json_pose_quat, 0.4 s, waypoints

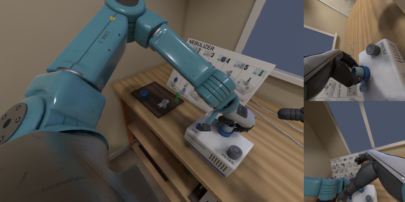R 399 46 362, 9 90 -42, 100 -8 4, 96, tips 15 -12 123, 21 106 124, 4 106 125. L 496 131 128, 33 23 -91, -59 81 -1, 27, tips 14 -25 124, 24 -67 125, 6 -68 125. Base. Head 53 42. Camera 116 67 494, 44 59 -67, 80 -60 0
{"right": {"position": [0.399, 0.046, 0.362], "rotation": [0.355, -0.612, -0.579, -0.405], "gripper": 0.096, "thumb": [0.015, -0.012, 0.123], "index": [0.021, 0.106, 0.124], "middle": [0.004, 0.106, 0.125]}, "left": {"position": [0.496, 0.131, 0.128], "rotation": [0.199, -0.306, 0.929, 0.058], "gripper": 0.027, "thumb": [0.014, -0.025, 0.124], "index": [0.024, -0.067, 0.125], "middle": [0.006, -0.068, 0.125]}, "base": [0.000, 0.000, 0.000], "head": [0.930, 0.735]}

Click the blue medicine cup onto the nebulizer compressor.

{"left": {"position": [0.497, 0.132, 0.129], "rotation": [0.198, -0.306, 0.929, 0.060], "gripper": 0.015, "thumb": [0.015, -0.024, 0.124], "index": [0.024, -0.068, 0.125], "middle": [0.007, -0.070, 0.125]}}
